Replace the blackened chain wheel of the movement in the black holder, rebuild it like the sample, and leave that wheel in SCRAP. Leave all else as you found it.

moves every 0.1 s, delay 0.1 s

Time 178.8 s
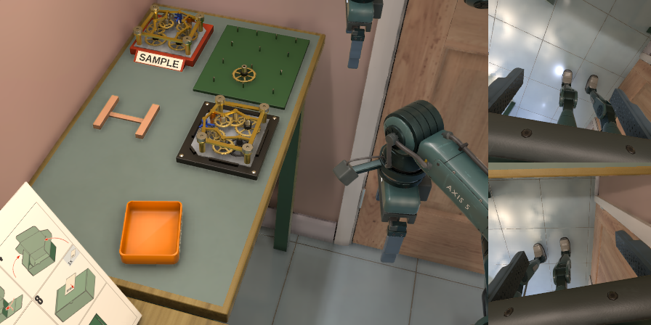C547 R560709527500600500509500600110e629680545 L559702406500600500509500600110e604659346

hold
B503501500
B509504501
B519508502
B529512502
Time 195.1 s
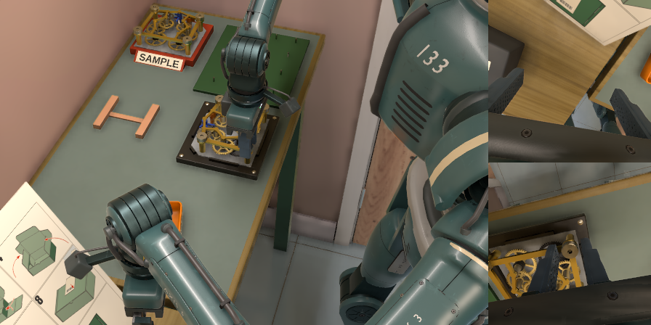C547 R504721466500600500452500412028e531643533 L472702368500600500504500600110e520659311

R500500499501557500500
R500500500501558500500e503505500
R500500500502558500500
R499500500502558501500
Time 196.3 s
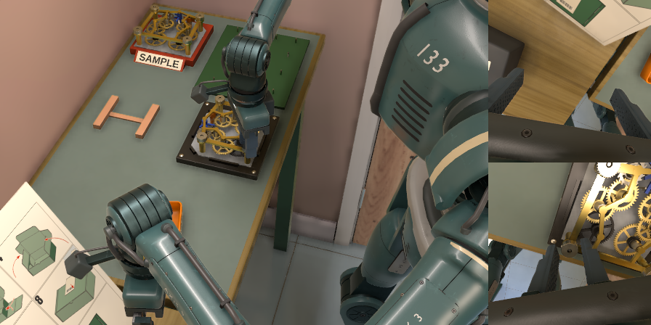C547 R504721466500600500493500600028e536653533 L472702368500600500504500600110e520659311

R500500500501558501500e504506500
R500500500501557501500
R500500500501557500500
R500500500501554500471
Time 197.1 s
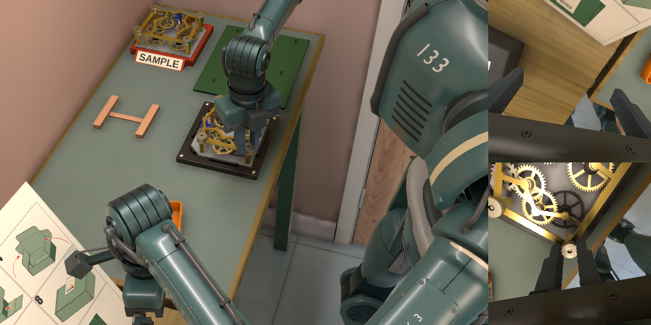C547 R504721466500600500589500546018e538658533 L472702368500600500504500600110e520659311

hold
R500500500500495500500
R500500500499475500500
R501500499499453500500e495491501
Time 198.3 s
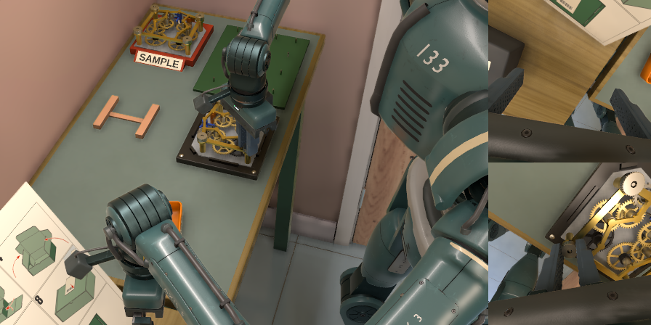C547 R504721466500600500434499576017e534651533 L472702368500600500504500600110e520659311

R501500500498440499500
R501500500498440499500
R501500501498440499500
R501500501498439499500e495490499
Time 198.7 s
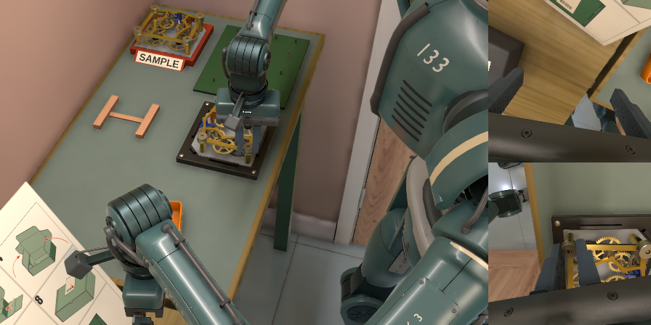C547 R504721466500600500401500485017e533647533 L472702368500600500504500600110e520659311

R501500501499440499500
R501500501499440500500
R500500500499440500500
R500500500499440499500e495491499
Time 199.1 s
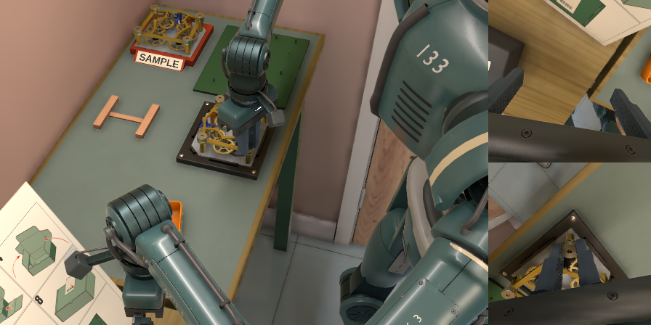C547 R504721466500600500440500420017e531644533 L472702368500600500504500600110e520659311

R500500500498439499500
R500500500498439499500
R500501500498440500500e496491499
R500501500498444500500
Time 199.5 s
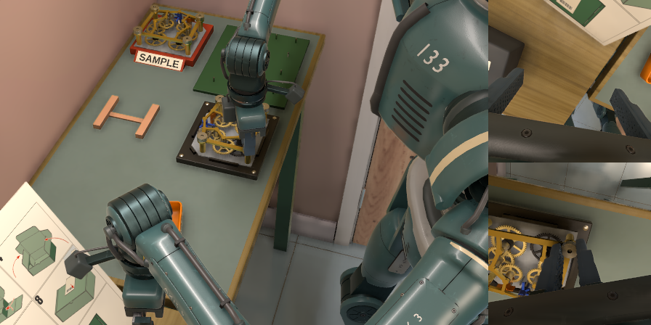C547 R504721466500600501536501407017e528639532 L472703368500600500504500600110e520659311

R500500500498465500500
R501501500499487500500
hold
hold
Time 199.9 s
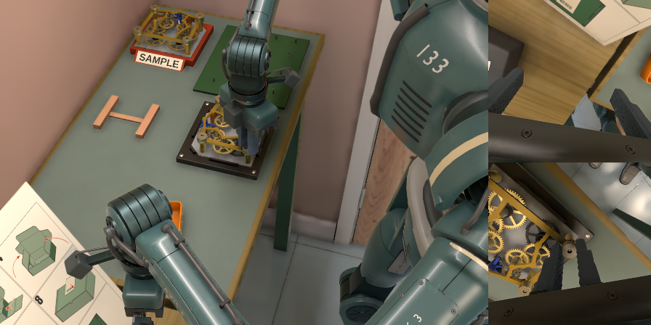C547 R504721466500600501563501423017e528638532 L472702368500600500504500600110e520659311

R501501500499500499511
hold
R500500500500501500500
hold
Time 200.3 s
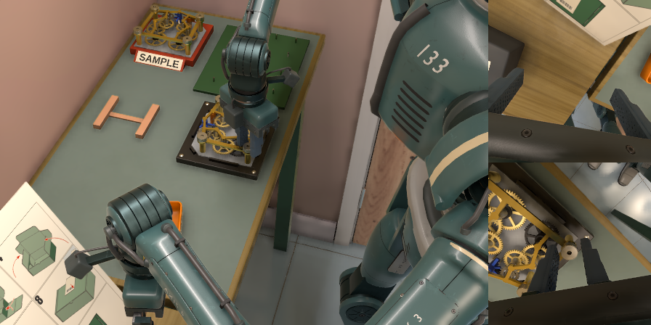C547 R504721466500600500563500423028e528638532 L472702368500600500504500600110e520659311

R499499499500504500500
R499500500500524500500
R500500500501545500500
R500500500502555500500
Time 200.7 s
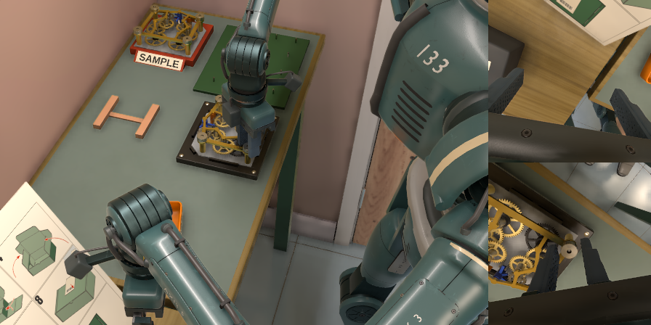C547 R504721466500600500534500406028e529640532 L472702368500600500504500600110e520659311

R500500500502557500500
R500500500502558501500e503506501
R500500501502558501500
R500500500501558500500
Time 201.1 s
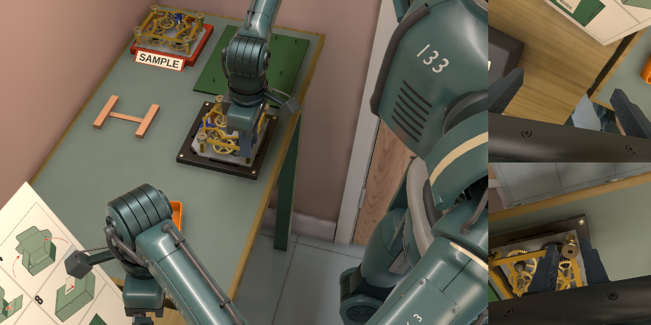C547 R504721466500600500461500408028e530642533 L472702368500600500504500600110e520659311

R500500500501558500500
R500500500501557500500e502505499
R500500500501557500500
R499500500502558500500
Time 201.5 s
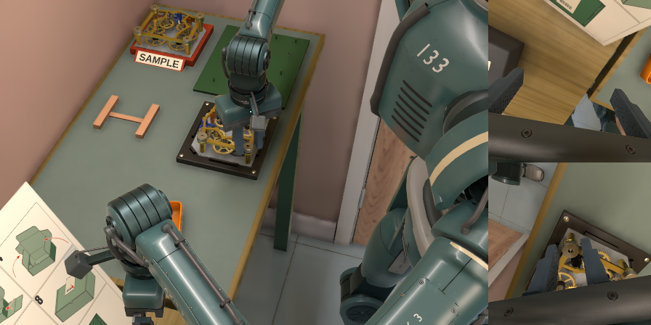C547 R504721466500600499402500480028e532646533 L472702368500600500504500600110e520659311

R500500500502558500500
R500500500501557500500
R500500500501557500500
R500500500502558500500
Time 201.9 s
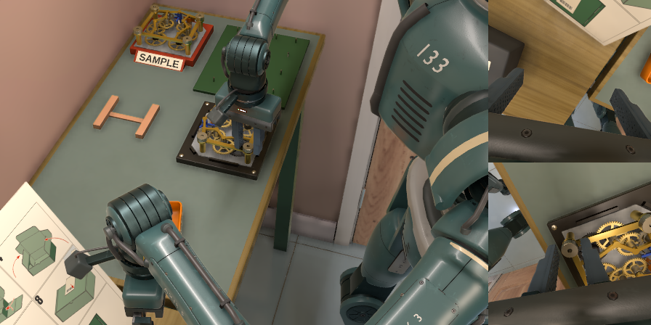C547 R504721466500600499420501561028e534650534 L472702368500600500504500600110e520659311

R499500500502558501500e502506499
R500500500501557501500
R500500500501557500500
R500500500501558500500
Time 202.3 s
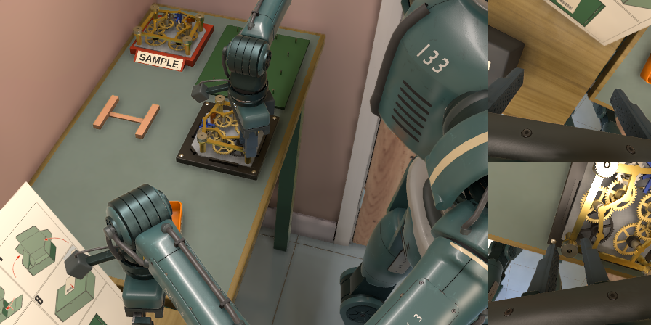C547 R504721466500600500494500600028e536653533 L472702368500600500504500600110e520659311

R500500500501558500500
R500500499501558500500e503506499
R500500500501554500471
R500500500501534500500
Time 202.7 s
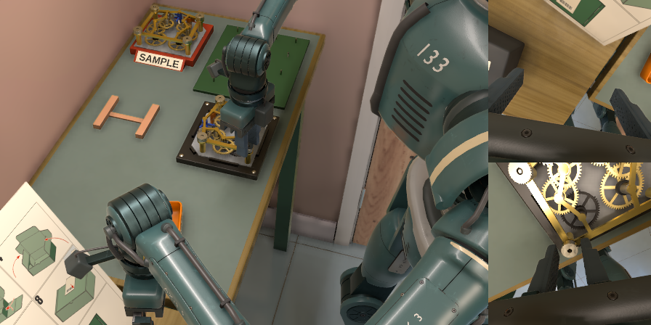C547 R504721466500600500570500571023e538656533 L472702368500600500504500600110e520658311

hold
hold
R500500500500496500500
R500500500500475500500
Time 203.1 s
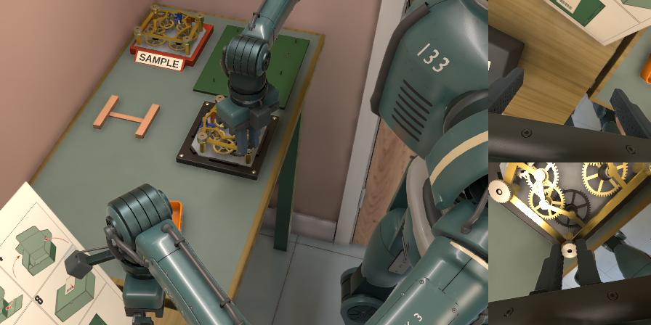C547 R504721466500600500576500565017e538656533 L472702368500600500504500600110e520659311

R500500500499453500500
R500500500499442500500e495491501
R500500500498440500500
R500500500498440499500
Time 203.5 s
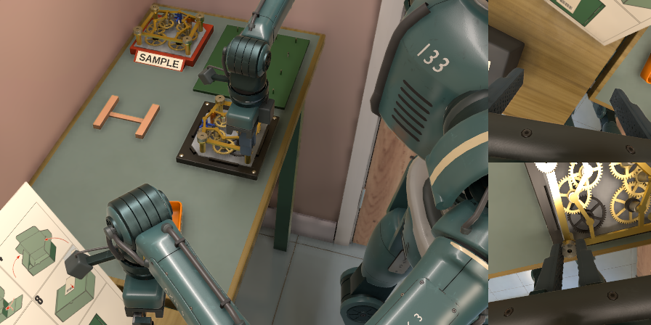C547 R504721466500600500509500600017e536653533 L472703368500600500504500600110e520659311

R500500500498440499500e495490501
R500500500498440500500
R500500500498440500500
R500500500498440499500
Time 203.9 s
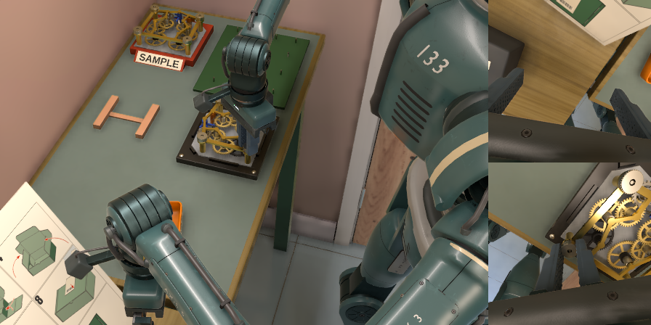C547 R504721466500600500428500569017e534650533 L472702368500600500504500600110e520659311

R500500500498440499500e495490499
R500500500498440499500
R501500500499440500500
R501500500499440500500
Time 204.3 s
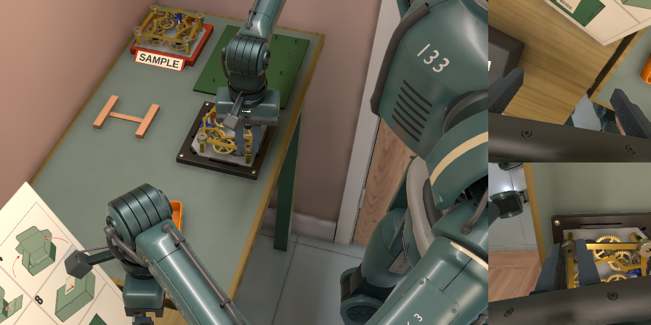C547 R504721466500600500401500487017e532646533 L472702368500600500504500600110e520659311

R501500500498439499500e495490499
R501500500498439499500
R501500500498440499500
R501500500498440500500
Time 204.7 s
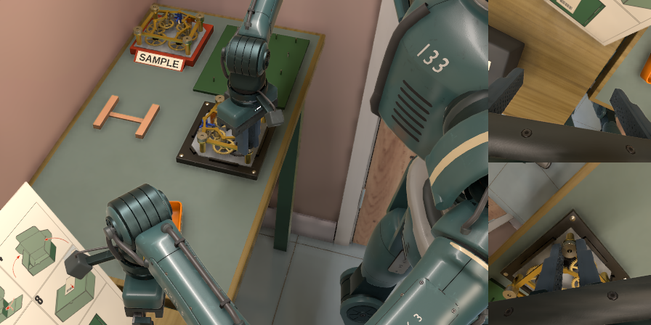C547 R504721466500600500448500415017e530643533 L472702368500600500504500600110e520659311

R501500500498440500500
R501500500499440500500e495491498
R501500500498440499500
R501500500498440499500
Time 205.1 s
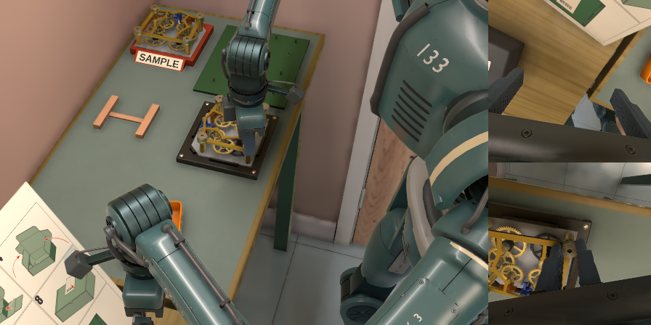C547 R504721466500600501534501406017e529639532 L472702368500600500504500600110e520659311

R500500500498444500500e497492499
R500498500499464500500
R501496500
hold
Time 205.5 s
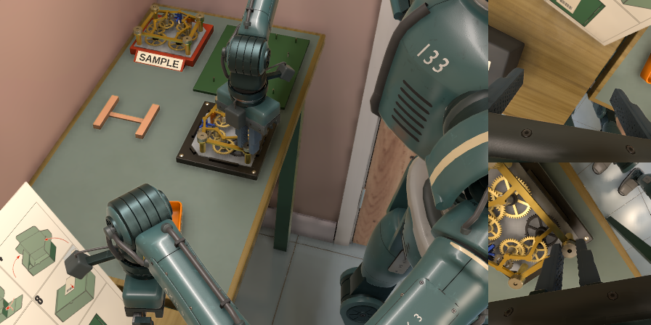C547 R504720466500600500577500437017e528637532 L472702368500600500504500600110e520659311

hold
hold
R500496500
R501491502500504500500
R502489512501523500500
